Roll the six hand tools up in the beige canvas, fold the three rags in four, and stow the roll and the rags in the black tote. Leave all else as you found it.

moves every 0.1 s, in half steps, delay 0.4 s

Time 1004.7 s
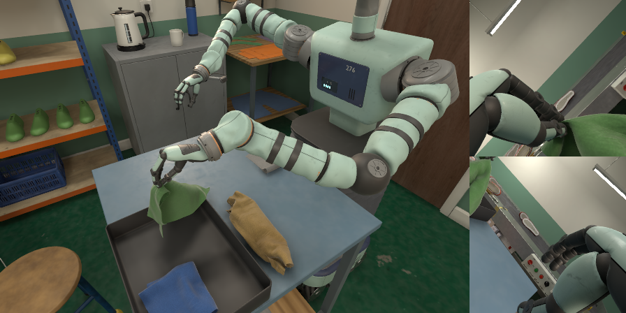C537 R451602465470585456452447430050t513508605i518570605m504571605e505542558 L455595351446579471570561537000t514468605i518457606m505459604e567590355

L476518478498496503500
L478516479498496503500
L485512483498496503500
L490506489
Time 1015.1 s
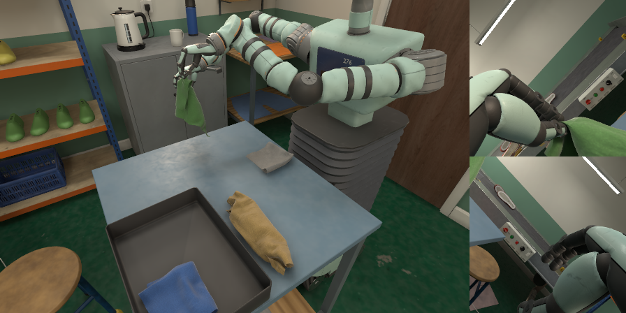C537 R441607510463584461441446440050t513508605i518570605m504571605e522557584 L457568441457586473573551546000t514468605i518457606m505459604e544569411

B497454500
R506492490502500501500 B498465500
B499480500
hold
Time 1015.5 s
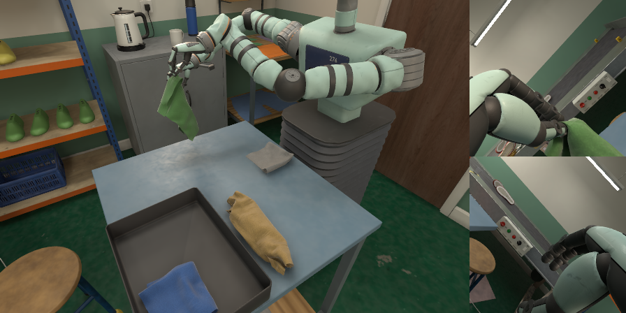C537 R431607524463585462441447439050t513508605i518570605m504571605e514557598 L448569455458587473574550546000t514468605i518457606m505459604e536569425

hold
hold
R503496507
hold
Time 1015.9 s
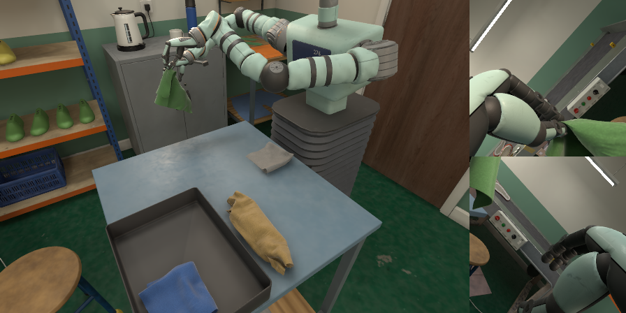C537 R425608536463585462441447439050t513508605i518570605m504571605e506556611 L441570467458587473574550546000t514468605i518457606m505459604e528569438

hold
hold
hold
hold
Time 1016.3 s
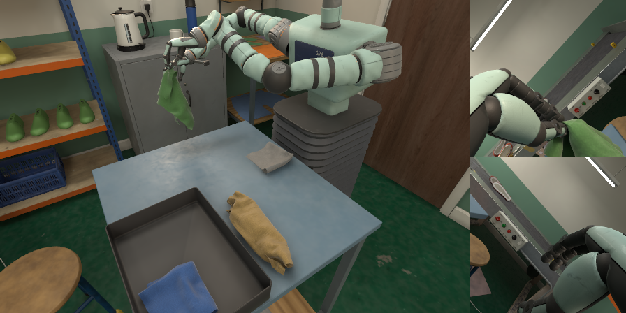C537 R426607535463585462441447439050t513508605i518570605m504571605e506556611 L442569466458587474574550546000t514468605i518457606m505459604e528569439

hold
hold
hold
hold
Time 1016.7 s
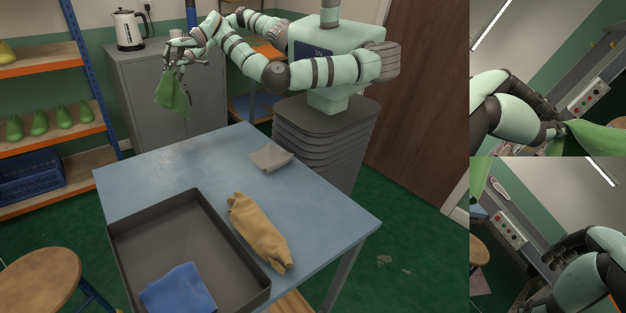C537 R425607535463585462441447439050t513508605i518570605m504571605e506556611 L442569466458587474574550546000t514468605i518457606m505459604e528569439

hold
hold
hold
hold
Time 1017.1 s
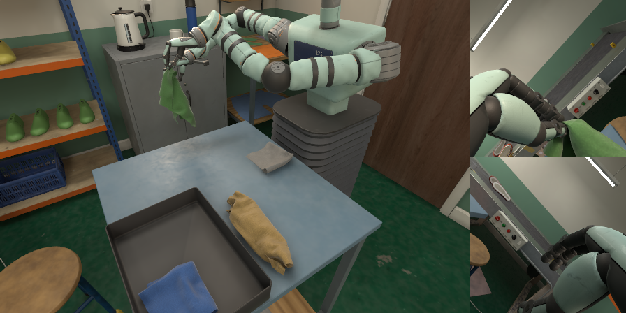C537 R425607535463585462441447439050t513508605i518570605m504571605e506556611 L441569466458587473574550546000t514468605i518457606m505459604e528569439

hold
hold
hold
hold
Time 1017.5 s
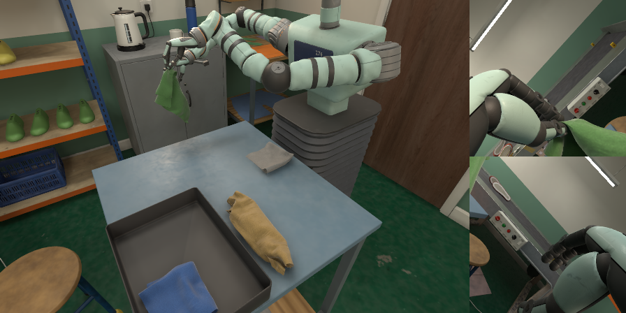C537 R425607535463585462441447439050t513508605i518570605m504571605e506556611 L442569466458587473574550546000t514468605i518457606m505459604e528569439

hold
hold
hold
hold
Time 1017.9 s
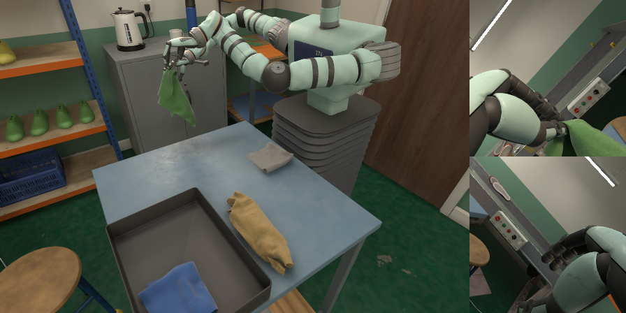C537 R425607535463585462441447439050t513508605i518570605m504571605e506556611 L442569466458587473574550546000t514468605i518457606m505459604e528569439

L504498498
R504494493 L508504491
R506494487 L514512485501500498500e504506479
R508496476501502498500 L519522474502500497500e506508464
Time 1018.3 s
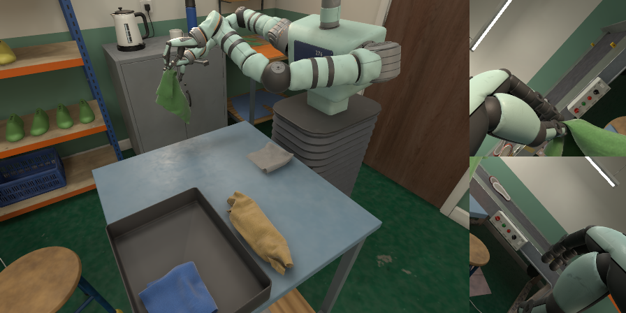C537 R425607535463585462441447439050t513508605i518570605m504571605e506556611 L442569466458587473574550546000t514468605i518457606m505459604e528569439

R508496468 L525532464502500497500e510524457
R511494460503502499500 L531542454503500495500e515542453
R512494454504504498500 L535550448504500493500e520550449
R512496451502504497500 L535554444504500493500e526550448
